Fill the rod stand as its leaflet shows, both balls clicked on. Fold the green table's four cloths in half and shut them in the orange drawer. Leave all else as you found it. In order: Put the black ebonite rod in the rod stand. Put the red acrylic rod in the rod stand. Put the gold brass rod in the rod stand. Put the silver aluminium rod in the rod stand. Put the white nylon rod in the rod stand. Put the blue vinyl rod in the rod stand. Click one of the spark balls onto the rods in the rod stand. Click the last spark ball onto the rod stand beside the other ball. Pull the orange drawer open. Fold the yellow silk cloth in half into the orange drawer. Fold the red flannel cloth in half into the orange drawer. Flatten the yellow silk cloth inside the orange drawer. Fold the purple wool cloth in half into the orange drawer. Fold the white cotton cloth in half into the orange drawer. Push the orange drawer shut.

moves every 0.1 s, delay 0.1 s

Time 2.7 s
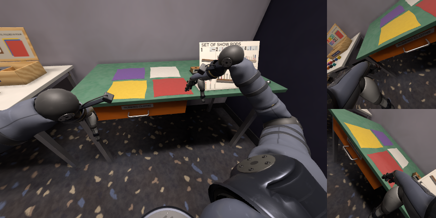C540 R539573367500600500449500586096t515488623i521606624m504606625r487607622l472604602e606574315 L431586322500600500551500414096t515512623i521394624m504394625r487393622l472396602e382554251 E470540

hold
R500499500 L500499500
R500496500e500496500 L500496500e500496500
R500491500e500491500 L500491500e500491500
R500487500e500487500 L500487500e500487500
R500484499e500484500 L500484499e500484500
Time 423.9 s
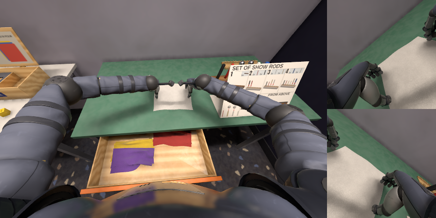C554 R542631383496600508496492600066t515506624i521587625m504587625r488587621l472590609e604580300 L489632381503600508504508400066t515494624i521413626m504412626r488412622l473413610e422561312 E497554

R501510515498500499500 L501510515497500500500e517503504
R501507510498500499500 L501508511
R501504505499500500500 L500504506500500500500
hold
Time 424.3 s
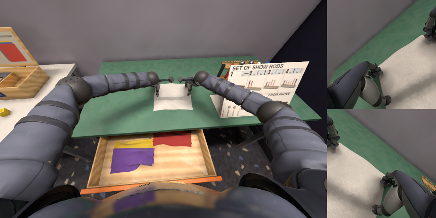C554 R542636389497600502497498600066t515506624i521587625m504587625r488587621l472590609e599580304 L490635388503600503503503400066t515494624i521413626m504412626r488412622l473413610e429563313 E497554

hold
hold
R500504500 L499504500
R500509500 L499509500
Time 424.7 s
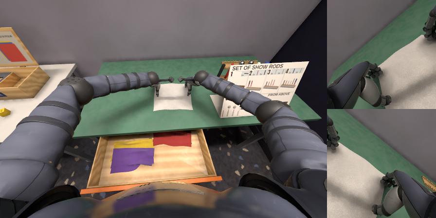C554 R543636390497600502497497600066t515506624i521587625m504587625r488587621l472590609e598580304 L490636388503600503503503400066t515494624i521413626m504412626r488412622l473413610e429563313 E497554

R499511500 L500511500
R500510500 L501510500
R500506500
L499503499
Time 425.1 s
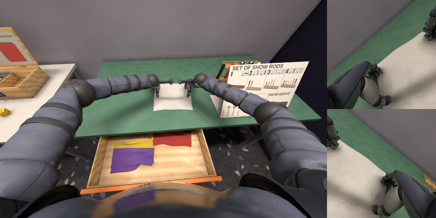C554 R543640390497600502497498600066t515506624i521587625m504587625r488587621l472590609e598582303 L490640388503600503503503400066t514494624i521413626m504412626r488412622l473413610e430566313 E497554

hold
Lt501501500
Rt500505500i500496500m500496500r500496500l500494500 Lt501496500i500503500m500504500r500504500l499500499
Rt500513500i500488500m500488500r500488500l500487500 Lt500488500i500510500m500512500r500512500l499508499
Ri500488500m500488500r500488500l500488500 L499503500500500500500i500511500m500512500r500512500
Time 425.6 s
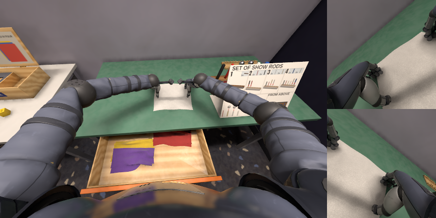C554 R543640390497600502497498600065t515507624i521586625m504586625r488587621l473588609e597582304 L490640389503600503503503400064t515493624i521414626m504413626r488413622l473414610e430566313 E497554

Rt500503500i501500500m500500499r500495500l500497500 L499503501t501498500i500506500m500503500r500505500l500503498
Rt501513499i500496499m500498499r500496500l500498500 Lt501487499i500503499m500502499r500503500l500502499
Rt502524496i500490498m500495499l500498500 Lt502476496i500508498m500505498r500503500l500503500
Rt503532493i500485497m500491498r500497500 Lt503467493i500512497m500508498
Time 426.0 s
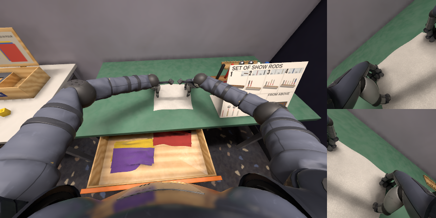C554 R542640390497600502497498600051t514512624i521578625m504579625r488576622l473578609e597582304 L490640388503600502503502400051t514489624i521424625m504422625r488424622l473421609e430566313 E497554

Rt502526493i500487498m500491499r500496500l500496500 Lt503472493i500513498m500509499r500505500l500505500
Rt499493503i500504502m500501501 Lt501487497m500508499r500507500l500507500
Rt499492504i500502502m500499501r500494500l500494500 Lt499502502i500503500m500506500r500507500l500508500
Rt499497502i500499500m500498500r500495500l500494500 Lt498508504i500500501r500507500l500507500
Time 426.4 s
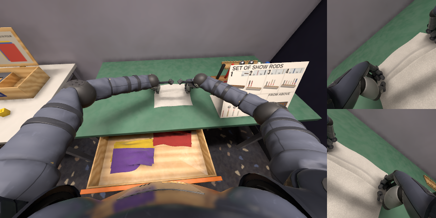C554 R543640390497600503497497600012t516540620i521564624m504571624r488571621l473573609e597582303 L490640388503600503503503400006t517456618i521438623m504431624r488430622l472428609e430566313 E497554

Rt500501500i500497500m500498501r500496500 Lt499509504m500503501r500506500l500506500
Rt500499500i500499500r500497500l500497500 Lt499507503i500498502
Rt500497501 Li500499501r500503500l500503500
Ri500501500m500498500r500498500 Lm500503500r500503500l500502500
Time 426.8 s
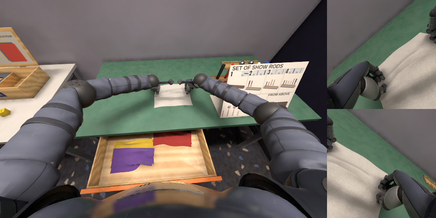C554 R543640390497600503497497600018t516534622i521564625m504571625r488565622l473567609e598582304 L490640389503600503503503400012t516463622i521437624m504434624r488438622l472436609e430566313 E497554

Rt500498501l500499500 Li500501500l500502500
Lt499505501
R500499499t500497501i500501501m500499500 L500499499m500502500l500501500
R500490499 L500490499t499506501r500501500l500501500
